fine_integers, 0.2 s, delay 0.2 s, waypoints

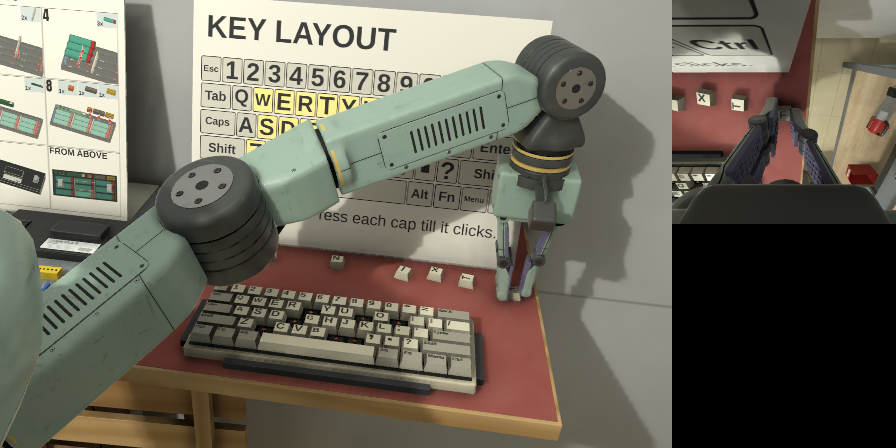R 552 -573 24, 0 0 -100, -22 -98 0, 14. Camera -89 -306 474, 86 -7 -50, -6 -100 4
55194,-57319,2399,-31221,3400,-70,1377

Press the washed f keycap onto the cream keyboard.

55095,-57117,4995,-31207,3324,-68,1
